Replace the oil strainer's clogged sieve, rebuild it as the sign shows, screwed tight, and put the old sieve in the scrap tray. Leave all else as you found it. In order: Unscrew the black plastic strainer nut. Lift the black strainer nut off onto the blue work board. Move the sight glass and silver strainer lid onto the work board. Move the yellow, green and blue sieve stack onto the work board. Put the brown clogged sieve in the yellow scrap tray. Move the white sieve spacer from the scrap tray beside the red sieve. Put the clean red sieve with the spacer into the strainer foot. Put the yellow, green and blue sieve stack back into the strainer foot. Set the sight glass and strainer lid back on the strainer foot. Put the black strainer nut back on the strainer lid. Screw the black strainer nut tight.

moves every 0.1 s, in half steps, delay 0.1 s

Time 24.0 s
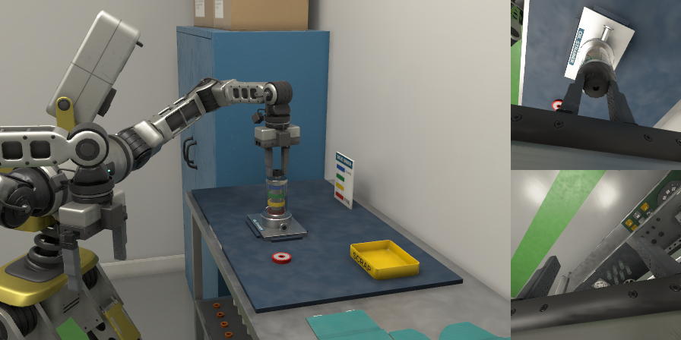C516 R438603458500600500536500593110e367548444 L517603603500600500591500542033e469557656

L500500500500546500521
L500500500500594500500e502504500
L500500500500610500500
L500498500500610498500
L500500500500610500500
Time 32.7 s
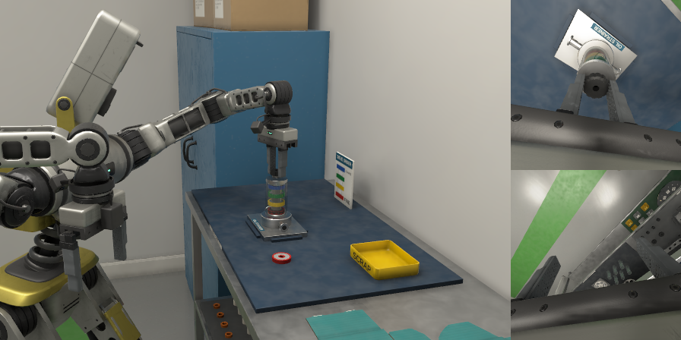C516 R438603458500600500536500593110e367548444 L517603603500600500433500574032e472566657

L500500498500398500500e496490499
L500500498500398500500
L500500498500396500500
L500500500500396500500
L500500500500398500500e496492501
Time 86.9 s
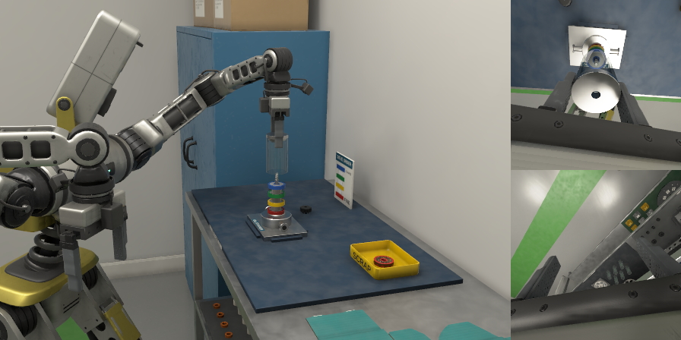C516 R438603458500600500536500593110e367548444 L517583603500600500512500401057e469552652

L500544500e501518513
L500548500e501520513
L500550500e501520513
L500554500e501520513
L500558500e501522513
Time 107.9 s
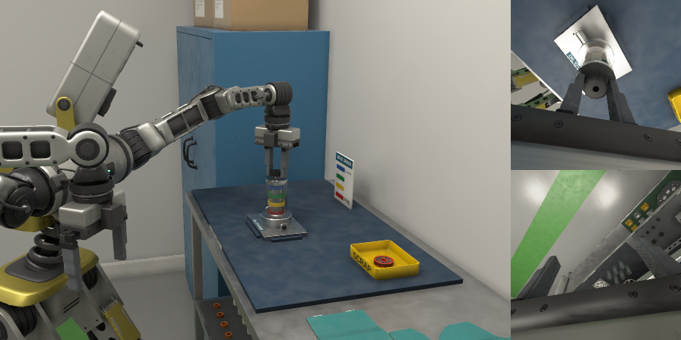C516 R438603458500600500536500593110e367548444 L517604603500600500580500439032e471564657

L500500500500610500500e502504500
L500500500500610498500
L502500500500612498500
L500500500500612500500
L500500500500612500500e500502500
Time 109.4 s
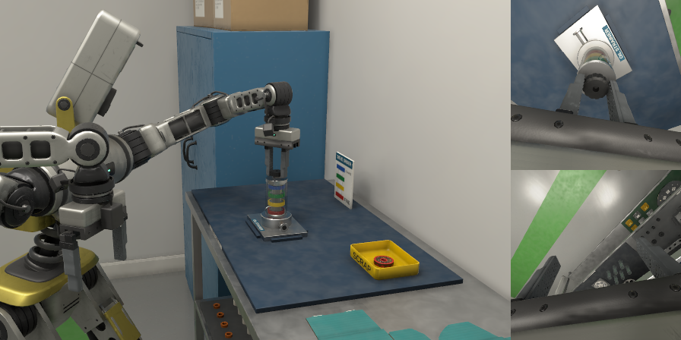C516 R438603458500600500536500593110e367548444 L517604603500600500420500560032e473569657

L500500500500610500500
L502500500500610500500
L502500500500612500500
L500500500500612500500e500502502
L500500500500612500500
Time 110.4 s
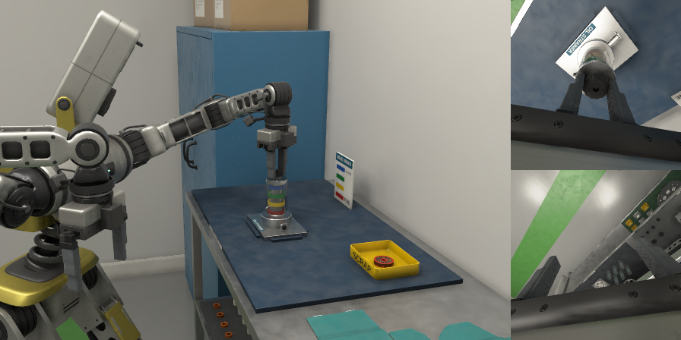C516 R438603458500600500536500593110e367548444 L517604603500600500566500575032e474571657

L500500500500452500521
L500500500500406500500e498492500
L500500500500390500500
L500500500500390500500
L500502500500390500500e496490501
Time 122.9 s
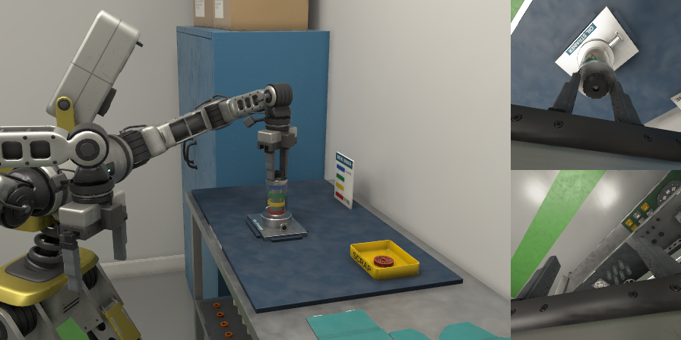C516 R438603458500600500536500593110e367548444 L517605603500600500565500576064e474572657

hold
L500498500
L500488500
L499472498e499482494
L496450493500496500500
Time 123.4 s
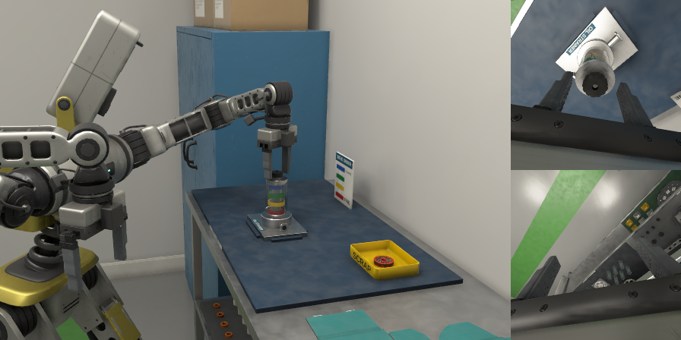C516 R438603458500600500536500593110e367548444 L517603603500600500566500576064e474571657

L493432488500490500500
L485430476500480500500
L476436463500472500500e503456472
L471446458500468500500e494448476
L471456460500468500500e489446477
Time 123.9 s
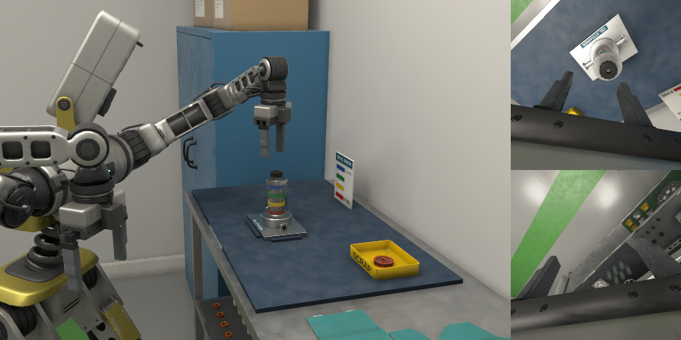C516 R438603458500600500536500593110e367548444 L512585596500600500549500587064e475559650

L479470468500474500500e490458481
L487480478500482500500e493474488
L492490490500490500500e495488495
hold
hold
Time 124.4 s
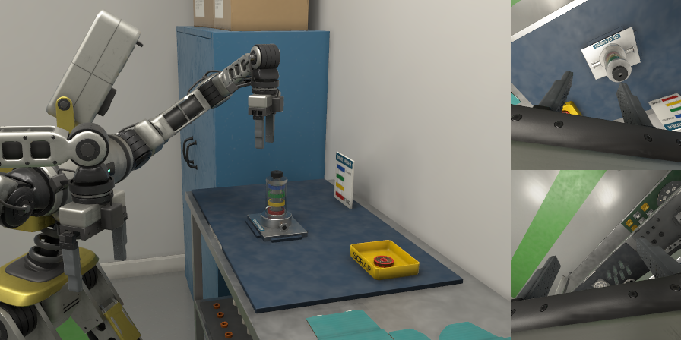C516 R438603458500600500536500593110e367548444 L508580591500600500535500594064e473553647

hold
hold
hold
hold
hold
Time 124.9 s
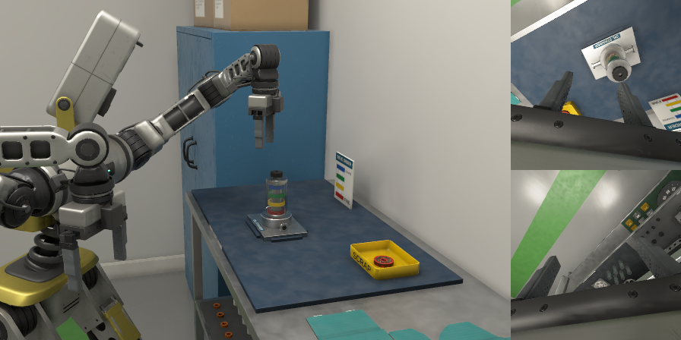C516 R438603458500600500536500593110e367548444 L508580591500600500536500593064e473553647

hold
hold
hold
hold
hold
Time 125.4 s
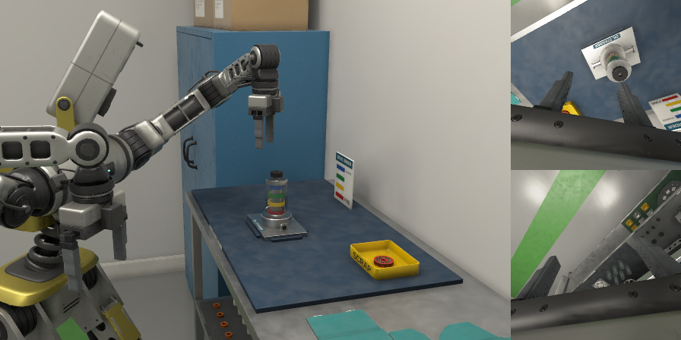C516 R438603458500600500536500593110e367548444 L508580591500600500536500593064e473553647

done
